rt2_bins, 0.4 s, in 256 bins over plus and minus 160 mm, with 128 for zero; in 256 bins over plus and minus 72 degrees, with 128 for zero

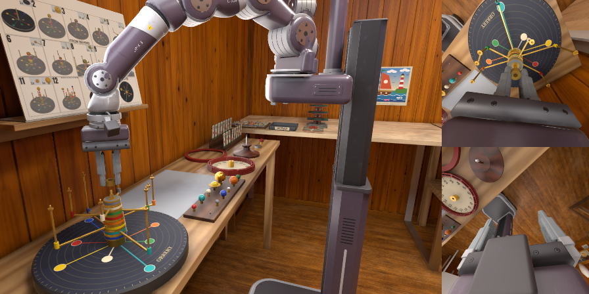R 177 -446 297, 0 0 -100, -47 -88 0, 94. L 409 561 199, 0 1 -100, 77 64 1, 21. Base. Camera -37 1040 426, 33 -91 -24, -94 -34 0

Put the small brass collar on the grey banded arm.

0 128 128 128 128 128 128 0 128 128 118 128 128 128 254 128 128 128
